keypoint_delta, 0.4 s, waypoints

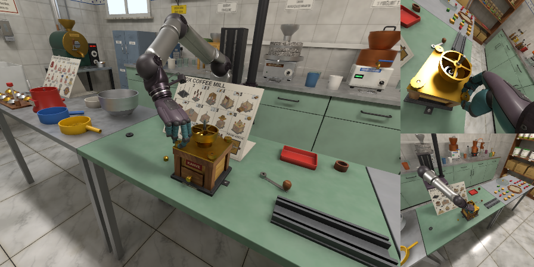R -55 280 500, 0 100 0, 71 0 -71, 15, tips 13 32 124, 25 61 125, 6 62 125, -10 41 57, -21 40 52. Base. Camera 419, 2 45 89, 100 -4 0

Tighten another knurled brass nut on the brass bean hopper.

R500501499521500496479500504t508530488i496486496m500486494r500500499l500501499 B500500500
